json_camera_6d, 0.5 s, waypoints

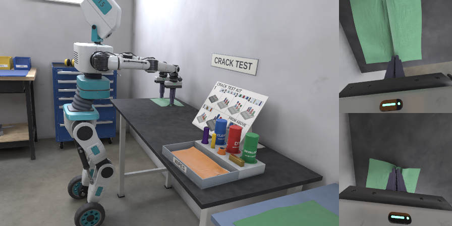R 17 -79 1957, -8 96 27, -91 5 -41, 3. L -66 -138 2135, -8 96 28, -91 5 -41, 2. Base. Camera 489, 8 -96 -28
{"right": {"position": [0.017, -0.079, 1.957], "rotation": [0.408, 0.280, -0.869, -0.910, 0.046, -0.412], "gripper": 0.003}, "left": {"position": [-0.066, -0.138, 2.135], "rotation": [0.407, 0.283, -0.868, -0.910, 0.047, -0.412], "gripper": 0.002}, "base": [0.000, 0.000, 0.000]}

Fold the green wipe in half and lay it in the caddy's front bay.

{"right": {"position": [0.016, -0.142, 1.935], "rotation": [0.400, 0.280, -0.872, -0.913, 0.043, -0.405], "gripper": 0.002}, "left": {"position": [-0.068, -0.201, 2.113], "rotation": [0.400, 0.279, -0.873, -0.913, 0.041, -0.406], "gripper": 0.002}, "base": [0.000, 0.000, 0.000]}
